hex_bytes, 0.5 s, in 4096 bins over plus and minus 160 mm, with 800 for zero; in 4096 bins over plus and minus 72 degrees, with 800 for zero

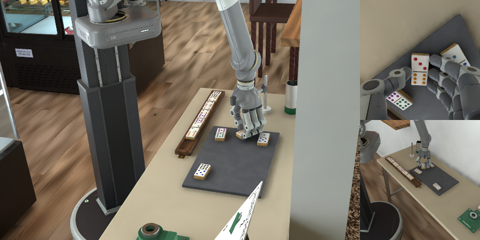R 187 924 1590, 0 100 0, 53 0 -85, 32, tips 0 -29 176, 30 27 178, 0 27 178, -30 27 178. Base. Camera 963, -3 48 88, 100 6 0

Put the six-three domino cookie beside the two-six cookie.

7837D46717FF8018E3E5A8008357ED8007CB7EC8007D77F38007D77F3800800800
